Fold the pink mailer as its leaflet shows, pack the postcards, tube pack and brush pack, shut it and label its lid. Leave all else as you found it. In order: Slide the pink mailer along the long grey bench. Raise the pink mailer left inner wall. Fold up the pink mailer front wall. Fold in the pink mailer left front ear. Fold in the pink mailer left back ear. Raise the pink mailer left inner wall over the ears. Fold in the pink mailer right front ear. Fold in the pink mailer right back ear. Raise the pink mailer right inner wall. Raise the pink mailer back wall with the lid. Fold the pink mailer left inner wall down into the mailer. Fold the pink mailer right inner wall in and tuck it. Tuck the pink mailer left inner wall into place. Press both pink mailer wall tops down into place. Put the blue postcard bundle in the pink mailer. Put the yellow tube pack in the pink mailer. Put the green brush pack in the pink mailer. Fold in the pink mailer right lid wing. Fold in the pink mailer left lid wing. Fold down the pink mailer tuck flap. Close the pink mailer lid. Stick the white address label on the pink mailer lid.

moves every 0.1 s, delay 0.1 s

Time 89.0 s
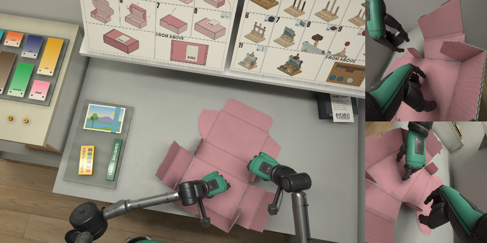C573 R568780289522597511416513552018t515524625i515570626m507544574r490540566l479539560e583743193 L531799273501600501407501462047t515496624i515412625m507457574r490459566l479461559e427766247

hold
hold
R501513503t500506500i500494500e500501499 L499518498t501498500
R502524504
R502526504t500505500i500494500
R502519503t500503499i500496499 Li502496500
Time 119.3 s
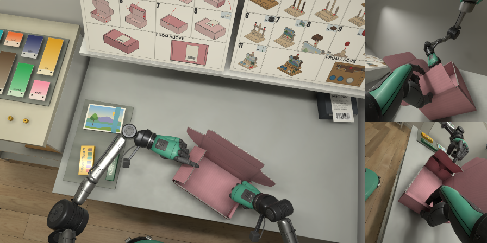C573 R550792265505600497417506556000t516535623i517552623m507545563r490543556l478541551e590750176 L504777296563574476431567528031t514475623i518402623m507456564r491459558l479459552e412759250

L494476510503507509500i503496499
L482466516504507508500i502495499
R499510501500500501500 L469485523501502501500i500499500
L462508528497496494500t500503500i498504500m500500501r500500501l500500501
L465519525495494491500t500511501i496509501m500500504r500500503l501501502
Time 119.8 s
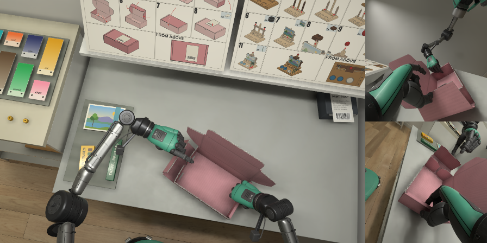C573 R550792265505600497417506556000t516535623i517552623m507545563r490543556l478541551e590750176 L499767300551582475427557538032t515475623i520401623m506456566r491460559l478460553e414749256

L475516519496495492500t500512501i496510501m500500506r500500504l501501503
L488509510t500510501i497510501m500500505r500500504
L496505504499499499500i498508501m500500504r499500503l500500502
L500502502l500500502
Lr500500502
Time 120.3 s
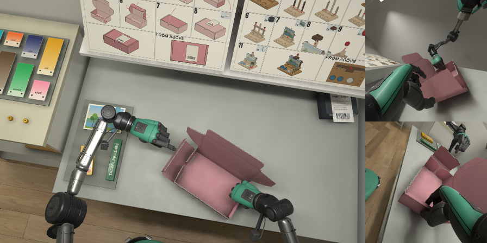C573 R550792265505600497417506556000t516535623i517552623m507545563r490543556l478541551e590750175 L487773309562574475432567529038t515488624i515415625m506456573r490460564l479461557e413751255

L501503502i500501500l500500502
L501511501498498497500r500500501
L501519501497496493500
L503526499496495490500e501515491
L507526495496495489500e502516490
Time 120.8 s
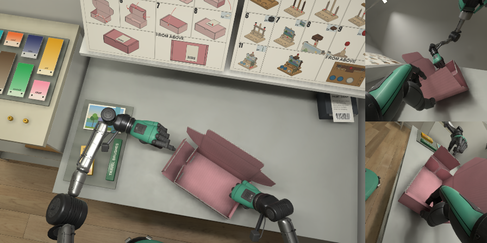C573 R550792265505600497417505556000t516535623i517552623m507545563r490543556l478541551e590750176 L487776309566571475434571525037t515489624i515417625m506456574r490460566l479461559e413754253

L515517490497497492500e500516489
L522505487e498513490
L525499486499499499500e497510492
L523499487500500500500t500498500i500502500
L522500487501501502500t501495500i501506500
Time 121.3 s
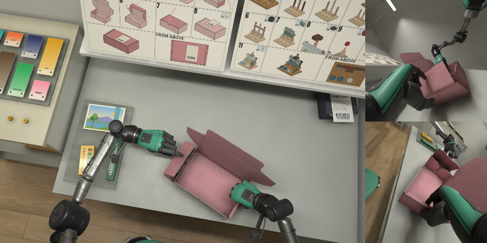C573 R550792265505600497417506556000t516535623i517552623m507545563r490543556l478541551e590750175 L495782303575562475441579519037t515489624i515417625m506456574r490460566l479461559e413761249

L522501487501502505500t501488499i501512499m500500497r500500497l501499498
L521501488503504509500t501482498i502518498
L519501490504505512500t500503500i500496500m500500501r500500501l500500501
L512501494503504509500t500509501r500500502
Lt500513501
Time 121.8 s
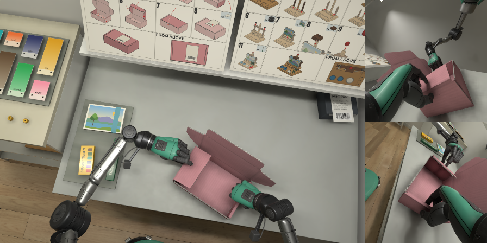C573 R550792265505600497417506556000t516535623i517552622m507545563r490543556l478541551e590750175 L505782296568569475435572524018t515477623i516432624m507456572r490460564l479461558e414761249

Lt500508500
hold
Lt500499500
Lt500497500
L501502502500501501500t500495500i499503500
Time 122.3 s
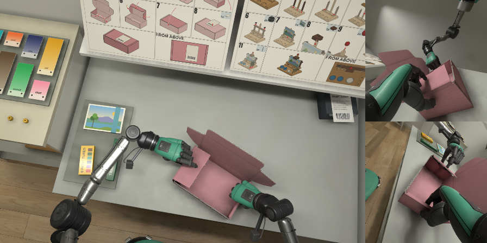C573 R550792265505600497417506556000t516535623i517552623m507545563r490543556l478541551e590750175 L506782295563573475432568527038t515491624i515420625m506456574r490460566l478461560e414760249

L503502501502504506500t501493500i500506500
L505503499505507511500t501492500i501507500m500500498r500500499l501500499
L506503498506509514500t501492500i501507500r500500498l501499498
L504504499506509514500t500492499i500506499m500500498
L501506501505506510500t500492499i500506499m500500498r500499498
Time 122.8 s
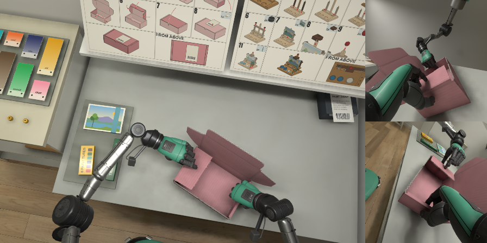C573 R550792265505600497417506556000t516535623i517552623m507545563r490543556l478541551e590750175 L507783294551582474427557537029t515484624i516426625m506456573r490460565l479461559e418756253

L499509502504504506500t500492499l500500499
L497510502502504505500i500505500r500500499
L497510502501503503500t500496500i500506500
L497507503499502499500i501507499
L497505504497501495500t500496500i501507499
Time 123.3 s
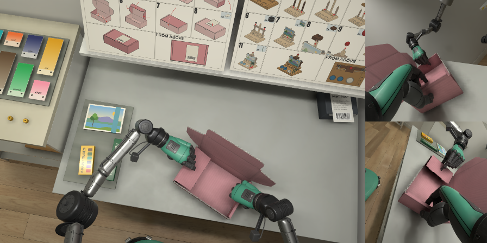C573 R550792265505600497417506556000t516535623i517552623m507545563r490543556l478541551e590750175 L506787295539589476424545547019t515477623i515430625m507456571r490459563l479460557e421753255

Lt500496500i501507499
hold
Lt500496500
hold
hold
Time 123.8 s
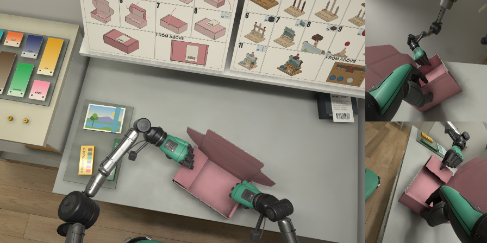C573 R550792265505600497417506556000t516535623i517552623m507545563r490543556l478541551e590750175 L505787295542587474427550546016t515475624i515433625m507456571r490460563l479460557e422753255

hold
hold
L502504500501500503500
L503506499503500506500
L504507499505500508500
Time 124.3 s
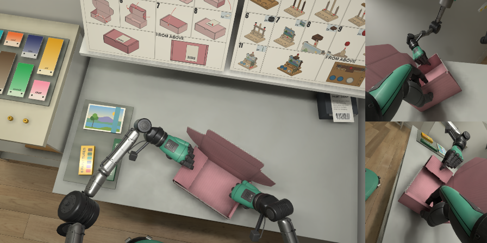C573 R550792265505600497417506556000t516535623i517552623m507545563r490543556l478541551e590750175 L505788295540588475425547547015t515474624i515433625m507456571r490460563l479460557e422753255

L503507500505499508500t501495499i501507499e496495503
L502505500e496496502
hold
Lt500495499i500505499
hold
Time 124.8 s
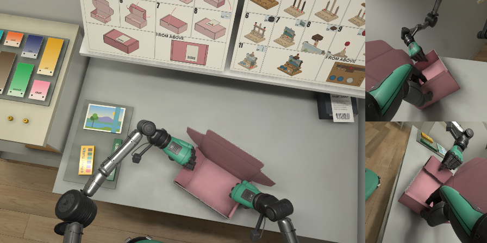C573 R550792265505600497417506556000t516535623i517552622m507545563r490543556l478541551e590750175 L506789295532593480421538549011t515472624i516437625m507456570r490460563l479460557e421751256

hold
hold
hold
L500503502
L499502502
L498501503
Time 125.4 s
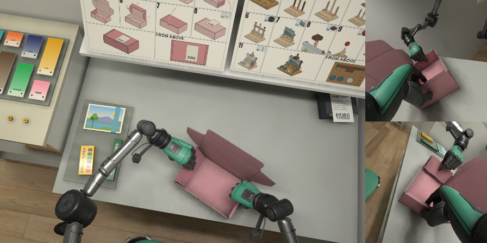C573 R550792265505600497417506556000t516535623i517552623m507545563r490543556l478541551e590750175 L506789295532593480421538549010t515472624i515438624m507456570r490460563l479460557e421751256

L497500504t501494499i501505499
L497500504t501494499i501507498
L496499504t501494499i502510497m500500499r500500499l500500499
Lt501494499i502512497
Lt501493499i502514496
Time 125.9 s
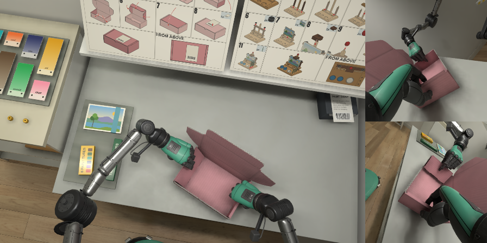C573 R550792265505600497417505556000t516535623i517553623m507545563r490543556l478541551e590750176 L505789295532593480422538549008t515469623i516436625m507456570r490460563l479460557e420751256

L499500503t500493498i502515495r500499499
Lt500491498i502517495m500500499
Lt500490497i502517494l500500499
L499500503500500500500t501489497i503518494r500500499
Lt501488496i503519493
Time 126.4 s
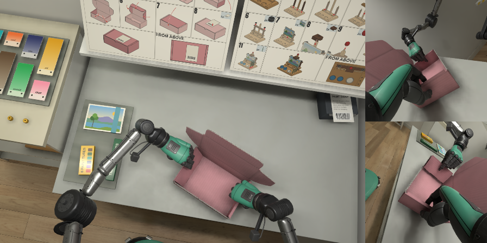C573 R550792265505600497417505556000t516535623i517553623m507545563r490543556l478541551e590750176 L504789295532593480422538549005t515467623i515438625m507456569r490459561l478460556e420751256

Lt501487496i503520492m500500499l501499499
Lt501486495i504521491
Lt501485495i504522491r500500499
Lt501484495i504523491m500500499
Lt502484494i504524490
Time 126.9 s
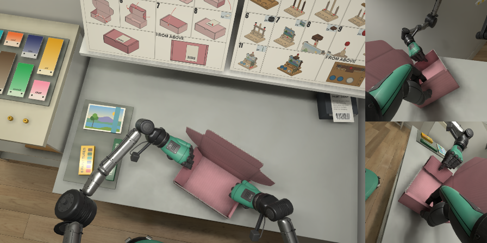C573 R550792265505600497417505556000t516535623i517553623m507545563r490543556l478541551e590750176 L504789296532593480422538549004t515466623i516439625m507456568r490459560l479460555e420751256

L499500503499500499500t502482493i505525489r499499499l500500499
L499501503496500494500
L499502503494500490500t502481493i505527488m500500499
L499505502495500491500t502480492i505528487r500500499
L500509502497500495500t502479492i506529486
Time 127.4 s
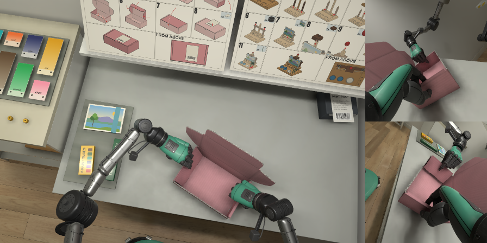C573 R550792265505600497417505556000t516535623i517553623m507545563r490543556l478541551e590750176 L504789296536590477424543548003t515465623i515439625m507456567r490458559l479459554e421752256

L500513501i505531485m500500499l500500499
L501515500t502479492i506532484
L502515500501499504500i506534483r500499499
L503516500503500508500t503476489i506532484m500499499
L504516499505500510500t504476489i507533484
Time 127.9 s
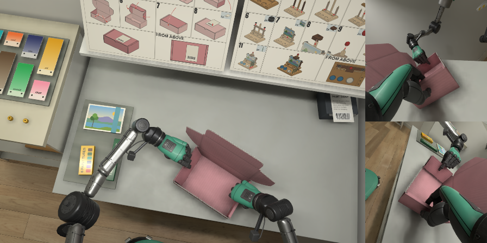C573 R549792265505600498417505556000t516535623i517553623m507545563r490543556l478541551e590750176 L504790296542587475426549547000t515462621i515437625m507456566r490458558l478459553e422753255

L505516498505500511500t503477489i506534483r500500499l500499499
L506516497505500511500
L507517497505500511500t504476489i507533482m500500499
L507517497505500511500
L507518497504500510500t504475488i507532482r500499499
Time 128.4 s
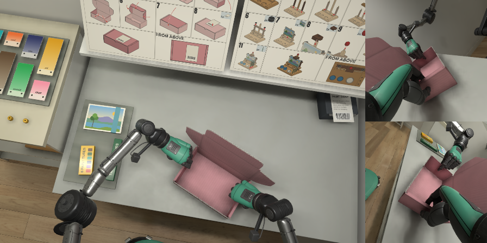C573 R549792265505600498417505556000t516535623i517553623m507545563r490543556l478541551e590750176 L503791296529594483420533550000t516459620i516442624m507455564r490458557l478459552e421751256

L506518497502501508500t504474486i507532481
hold
hold
hold
L504520498500500503500t502478491i505526487m499500500r500500499l500500499
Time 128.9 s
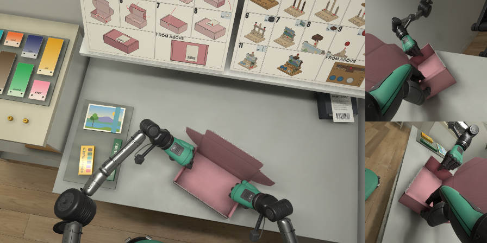C573 R549792265505600498417505556000t516535623i517553623m507545563r490543556l478541551e590750176 L504791296519598489417522552000t516460620i516443623m507455562r490457557l478458552e421749257

L504523498501500504500t502486496i504519492
L504525498501500505500t501491498i503514495
L503526498501500505500t500494499i502511496m500500501
L501525499500500505500t500494499i501507498
Lt500495499i500505499
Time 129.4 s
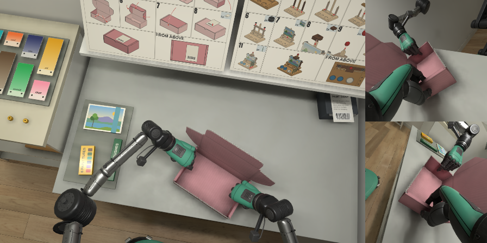C573 R550792265505600498417505556000t516535623i517553623m507545563r490543556l478541551e590750176 L505792296516598493417518552000t516464622i517445623m506454559r490457556l478458551e421749257

Lt500496499i500503499
L500522500t500496499
Lt500497499i500502499
Li500501500
L499521500499500503500t501493499i501504499m500501505r500500501l501500501
L500518499501500507500t502481493i503516493m500501506r500501502l501500502e500498502
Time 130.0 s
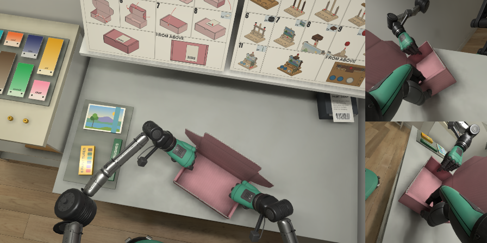C573 R550792265505600498417505556000t516535623i517553623m507545563r490543556l478541551e590750176 L505792296515599493417517553002t515466623i516445623m506455559r490457556l478458551e421749257

L501515499504500512500t504468485i506528484
L503511498505500515500t504467483i506530482m500500505r499500500l501500500
L503508498506500514500t505466482i507531481m500500504l500500499
L502507499503500509500t505465482r500499498
L501507499
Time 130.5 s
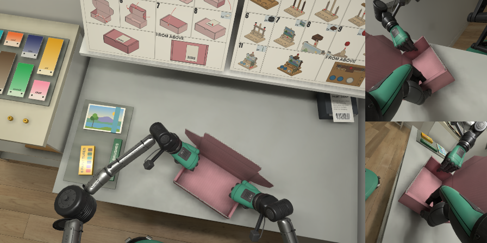C573 R550792265505600498417505556000t516535623i517553623m507545563r490543556l478541551e590750176 L505792296499600502415499553000t515464623i517447623m507455561r490458557l478459552e422745259

Lt505464481
hold
R500509501 L500506500
R500504501 L500502500
R500498501 L500498499500500501500
R500497500 L500497499500500501500
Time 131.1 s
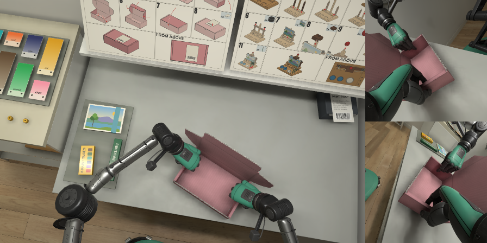C573 R550792265505600497417506556000t516535623i517553623m507545563r490543556l478541551e590750176 L505792296497600503415496553000t515464623i517447623m507455562r490457556l478459551e423745260

R499498500
hold
hold
hold
L501501500
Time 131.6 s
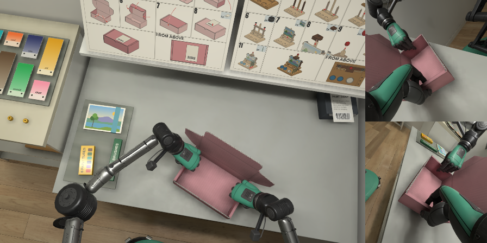C573 R550791265504600497417505556000t516535623i517553623m507545563r490543556l478541551e590750176 L505791295496600503415495553000t515465623i517447623m507455563r490457556l478459551e422744260

B502498504
B507493516
B514486532
B521479548
B528474561
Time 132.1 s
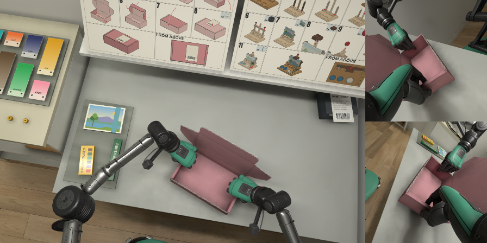C573 R547791271505600497414505551000t516535623i517553623m507545563r490543556l478541551e593750182 L501791299496600503412495547000t515465623i517447623m507455563r490457556l478459551e421744259

B531472569
B532471570
B530472567
Li506529482 B527475560
B522481548
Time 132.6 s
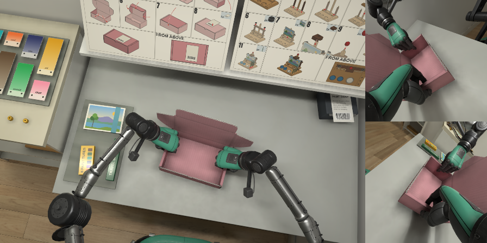C573 R539792293505600498405505531000t516535623i517553623m507545563r490543556l478541551e603750219 L487791310495600501404495527000t515465623i517447623m507455563r490457556l478459551e418744253

B515487532
B506494515
hold
hold
hold
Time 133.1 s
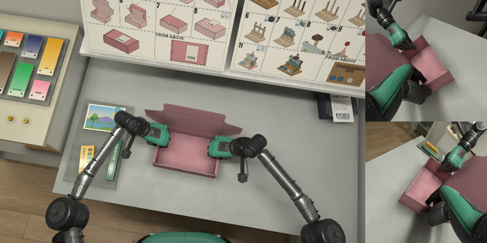C573 R532791303505600499402505521000t516535623i517553623m507545563r490543556l478541551e604750235 L480791314495600501402495517000t516465623i517447623m507455563r490457556l478459551e416744250

hold
hold
hold
hold
R494499501500497500500 L493499497500497500500
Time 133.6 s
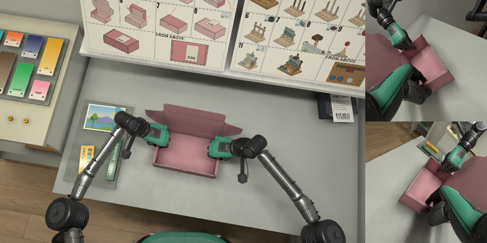C573 R533792303505600499402505521000t516535623i517553623m507545563r490543556l478541551e604750235 L480792315495600501402495517000t516465623i517447623m507455563r490457556l478459551e417744250

R487500504500495500500 L485500494500495500500
R477501507500491500500 L475502491500491500500
R472502509500489500500 L470503489500489500500
R475502508500490500500 L473502490500490500500
R482503506500493500500 L481502492500493500500
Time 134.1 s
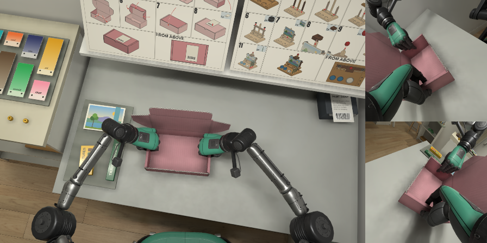C573 R525792305505600499401505510000t516535623i517553623m507545563r490543556l478541551e596750241 L471792311495600501400495506000t516464623i517447623m507455563r490457556l478459551e407745244

R491503503500496500500 L490502495
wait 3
R500501500 L500501500
Rt503527488i505477487 L500500500t503472488i504523488
R500500500t501510497i502492497 Lt501490497i501508497
Rt500499500i500501500 Lt500501500i500499500
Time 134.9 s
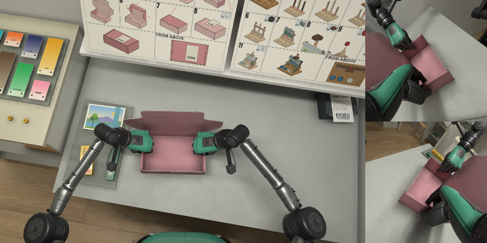C573 R520792307505600499400505503000t516535623i517553623m507545563r490543556l478541551e591750244 L466792309495600500400495499000t516464623i517447623m507455563r490457556l478459551e402745240

R500501500t500499500 Li500499500
Rt500499500i499501500 Lt500501500i500498500
Rt500499500i499502500 Lt500501500i500498500
Rt500495500i499507501m500499502r500499501l500499501 Lt500506500i499494501m500500502r500501501l500501501
Rt500494500i499511501m500498504r500500503l501498503 Lt500508500i499490501m500501506r500501502l500501504
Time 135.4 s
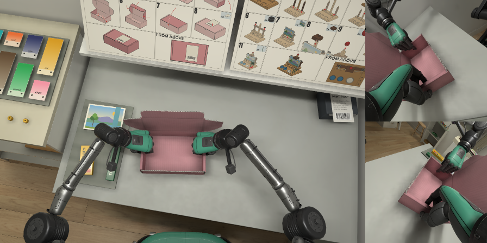C573 R520792307505600499400505503004t516532623i516555623m507545563r490543556l478541551e591750244 L466792309495600500400495500003t515467624i517443623m507455563r490457556l478459551e402745240

Rt499495501m500498505r500499504l501499505 Lt500505500i499492501r500502506l500501503
Rt499498501i499505501m500500508r500498507 Li499495501m499501510r500501504l501501505
R500498500t500497501i500505501m500501508l500500502 L500499500t500503501i499495501m499499509r500503504l501501504
R500485500t500492500i500510501m499501508r500499504l500500502 L499487500t500508501i500490501m499499510r500502503l501501504
R501469501500501500500t500498500i500502500m499502507 L499474500499498500500t500512500i500488500m500498509r500501503
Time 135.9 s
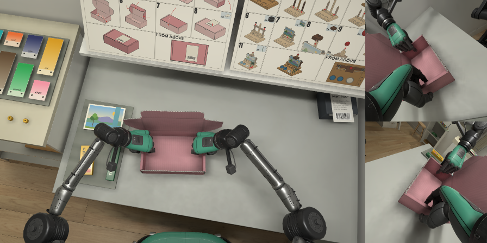C573 R520791307505600499400505503015t515525624i515568625m507543570r490540563l479540556e591750244 L466791309495600501400495499015t515475624i515432625m506457570r490460562l478461557e402745240

R507453500502508502500t500495500i500505500m500501503r500500502l500500502 L498461499500492500500i500491500m500500504
R513449497503516504500t500491500i500508500m500500499l500500502 L497459496500485499500t499500500i500501500m500500499r500499501e485484493
R521460495504524505500t500487500i500513500 L495469493500477499500t500502500i500498500r500499501
R524474496505529507500e536494474 L494481492500473498500t500507500i500493500r500499501
R526482496505531508500 L493490493500471498500m500500498
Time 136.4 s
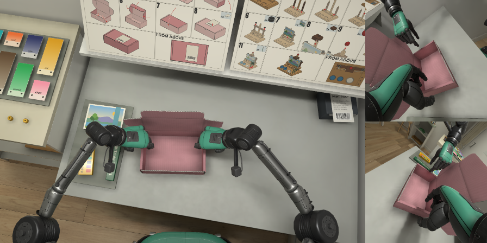C573 R524771307501600503403500524034t515513625i515581626m506544575r490540566l478540559e600745241 L464775308496600499402496479030t515484624i516423626m506456576r490460565l479461559e396739237

R526482496505531508500l501499501 L493493493500470498500r500500501
R525483496505531507500 L493494493501470498500
R525483496505531507500 L493495493501470498500
R525483496505532508500 L493495493500470498500
R524484496505531508500 L493496492500470498500
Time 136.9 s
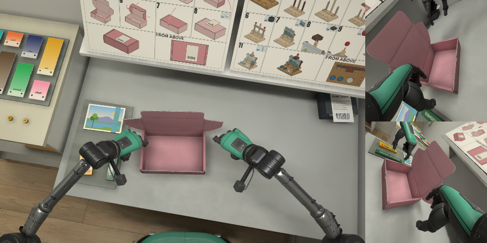C573 R537762305493599515431484571042t515508624i515585625m506544574r490540566l479539560e616742225 L461771304501600500426500433041t515492624i515415626m506456574r490460566l479461559e387735226

R519487497504525506500 L493496492500470498500
R514491498502518504500 L494496493500470498500
R507495499501510502500 L493495493500469498500
L494496493500470498500
R500500500 L495496494500476499500
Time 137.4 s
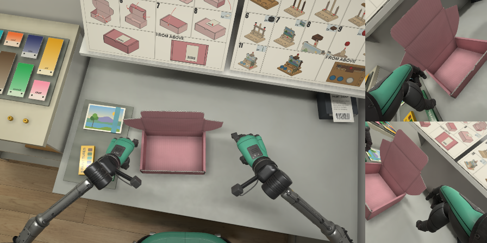C573 R546756304491597524465474590042t515508624i515585625m506544574r490540566l479539560e622739217 L458768300505600501471503404041t515492624i515415626m506456574r490460566l479461559e384733221

R500500500500500500500 L497497496500483499500
L498498498500491500500
R500500500 L499500499500496500500
hold
hold
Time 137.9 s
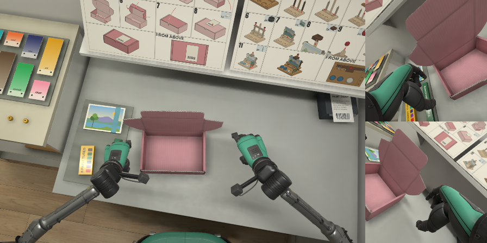C573 R546756304491596525466474590042t515508624i515585625m506544574r490540566l479539560e622739217 L456767298506600503498503400041t515492624i515415626m506456574r490460566l479461559e384734222

hold
hold
R500499499 L500499499
R499499498
L500499499
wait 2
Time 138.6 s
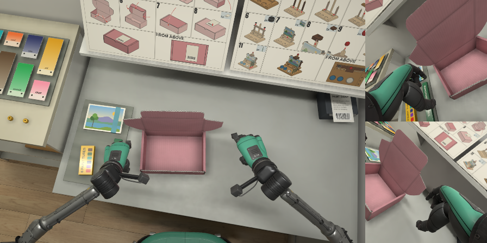C573 R546756304491596525466474590042t515508624i515585625m506544574r490540566l479539560e622739217 L456767298506600503498503400041t515492624i515415626m506456574r490460566l479461559e384734222

hold
Lt500503500i500495499m500500501
Lt500515500i501482496m499494515r499499506l500500502
Lt498529494i503469490m498466538r498486534l500498521
Lt499533488i505464484m498436536r494448548l496472543
Lt499528484m499425515r498422532l490431534
Lt501517487i503487491m500451497r500427503l491419500
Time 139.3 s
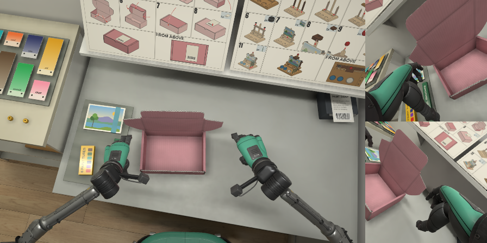C573 R546756304491597525466474590042t515508624i515585625m506544574r490540566l479539560e622739217 L456767298506600503498503400096t514524617i519378613m504409616r487429612l476447597e384734222

Lm500477494l492445480
Lm500491496r501484492l500479483
Lt501499500i500500501m500498500r500498500l502498498
L490500501500501500500t500493506i500506506m500506505r500507506l504507507
L476501504500503500500t500488510i500512510m500511510r500511509l502507508
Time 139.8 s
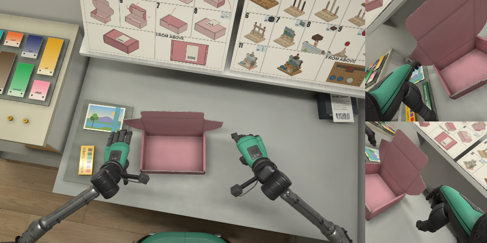C573 R546756304491597525466474590042t515508624i515585625m506544574r490540566l479539560e622739217 L456767298506600503498503400096t515535607i521371608m504372610r488372607l470378587e384734222

L462502511500504500500i500513510m500511509r500510508l501508508
L454502519500504500500t500492506i500507505m500505504r500504503l501503503
L456503531500504500500t500498502i500502501m500501500r500503502l501503503
L465503543500504500500t500495502i500507503m500504501e505503512
L477503552500503500500t500505496i500502501m500502501l500501501e513510527
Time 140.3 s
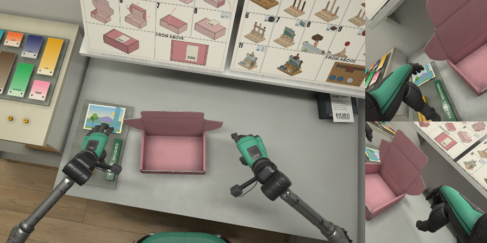C573 R546755303491596525466474590042t515508624i515585625m506544574r490540566l479539560e622739217 L436769308505600502491503400096t515523618i521384618m504383619r488383616l472387596e380729214

L484503556500502500500t500501499
R500499500 L488506556501502500500t500496502i500501500
L490510555501502500500t501484506i500508503m500504501
L493523545t500500499i500499499m500500501
L495538532t500505498m500499500
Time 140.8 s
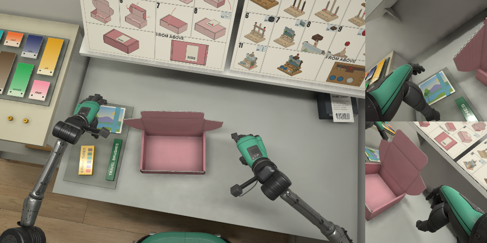C573 R546755304491596525466474590042t515508624i515585625m506544574r490540566l479539560e621739217 L428772337506600502486502401096t515514621i521391621m504387621r488384616l472387596e390735231

L497543517t500506497i500495498
L500537506t502502500
L501523500t501500500
L501510499t499500500
hold
